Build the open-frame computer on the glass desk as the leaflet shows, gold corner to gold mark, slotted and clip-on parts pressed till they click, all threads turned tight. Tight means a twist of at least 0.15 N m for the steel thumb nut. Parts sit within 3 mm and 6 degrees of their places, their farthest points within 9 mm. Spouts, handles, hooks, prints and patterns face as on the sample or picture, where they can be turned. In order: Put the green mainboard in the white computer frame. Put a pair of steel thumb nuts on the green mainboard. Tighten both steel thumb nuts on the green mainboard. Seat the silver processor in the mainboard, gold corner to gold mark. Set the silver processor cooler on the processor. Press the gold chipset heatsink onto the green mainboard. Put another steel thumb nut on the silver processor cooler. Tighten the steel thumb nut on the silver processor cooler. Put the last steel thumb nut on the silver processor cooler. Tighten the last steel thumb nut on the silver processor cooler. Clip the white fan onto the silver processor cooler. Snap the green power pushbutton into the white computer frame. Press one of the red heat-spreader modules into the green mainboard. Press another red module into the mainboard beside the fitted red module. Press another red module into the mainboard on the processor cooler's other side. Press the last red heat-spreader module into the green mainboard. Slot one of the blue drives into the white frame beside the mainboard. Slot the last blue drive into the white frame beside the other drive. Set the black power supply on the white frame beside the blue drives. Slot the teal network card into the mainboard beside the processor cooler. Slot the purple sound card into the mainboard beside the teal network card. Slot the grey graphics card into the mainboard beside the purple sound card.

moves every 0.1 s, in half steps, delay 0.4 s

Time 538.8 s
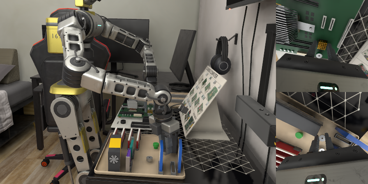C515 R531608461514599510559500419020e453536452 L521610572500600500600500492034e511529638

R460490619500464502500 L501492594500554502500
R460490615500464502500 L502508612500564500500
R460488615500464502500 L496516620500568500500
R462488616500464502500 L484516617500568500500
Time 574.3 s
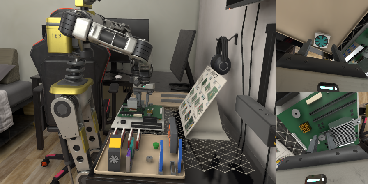C515 R512606584500600500404500527029e506525517 L503607639500600500518500402067e478509691

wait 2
R500500500500546500500
R500500500500590500500
R500500500500608500500e494514494
R500500500500608500500
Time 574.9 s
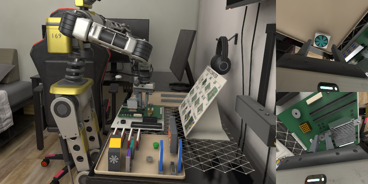C515 R513606584500600500404500527021e506525517 L503607639500600500518500402067e478509691

R500500500500610500500
R500500500500610500500
R500500500500608500500
R500500500500608500500
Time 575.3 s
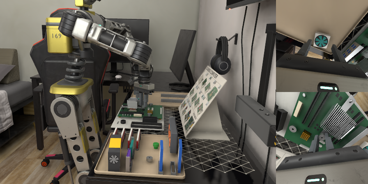C515 R513606584500600500437500578021e505527516 L503607639500600500518500402067e478509691

R500500500500610500500
R500500500500610500500e490520497
R500500500500610500500
R500500500500608500500
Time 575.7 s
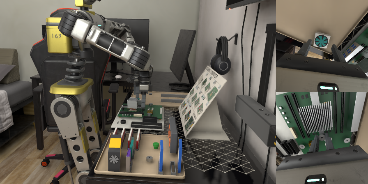C515 R513606583500600500513500599021e503532514 L503607639500600500518500402067e478509691

R500500500500608500500
R500500500500610500500
R500500500500610500500
R500500500500608500500e484522503
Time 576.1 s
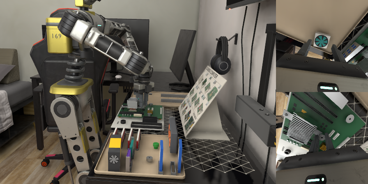C515 R513606583500600500581500558021e501537514 L503607639500600500518500402067e478509692

R500500500500608500500
R500500500500610500500
R500500500500610502500
R500500500500610502500
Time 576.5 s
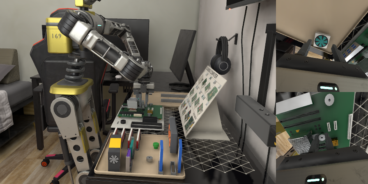C515 R513606583500600500598500482021e496543513 L503607639500600500518500402067e478509692

R500500500500610500500
R500500500500610500500e477524510
R500500500500610500500
R500500500500612500500
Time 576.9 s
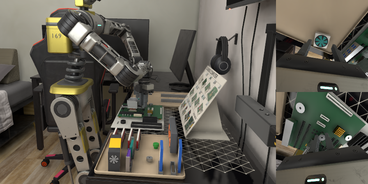C515 R512606583500600500555500416021e492549514 L503607639500600500518500402067e478509691

R500500500500614500500
R500500500500606500500
R500500500500570500500
R500500500500532500500
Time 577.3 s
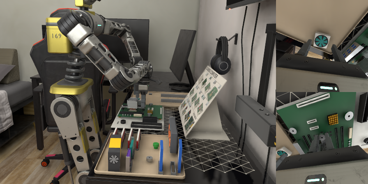C515 R512606583500600500479500402021e486555516 L503607639500600500518500402067e478509691

hold
hold
R500500500500508500510
hold
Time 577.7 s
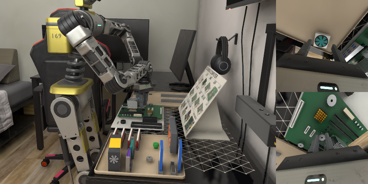C515 R512606584500600500429500429021e480560520 L503607639500600500518500402067e478509692

hold
hold
R500496500
R500484500
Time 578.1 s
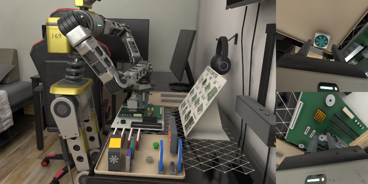C515 R513606583500600500427500432031e480560520 L503607639500600500518500402067e478509691

R500470498500498500500e512490495
R503458484500488500500
R509452463500474500506
R513468429500452500500
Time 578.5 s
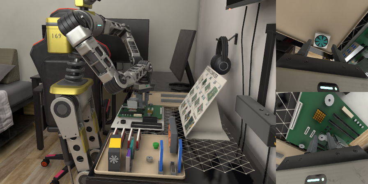C515 R512606583500600500426500433031e480560520 L503607639500600500518500402067e478509691

R517490399500430500500
R520506381500418502500
R523510377500414502500
R523514373500412500500
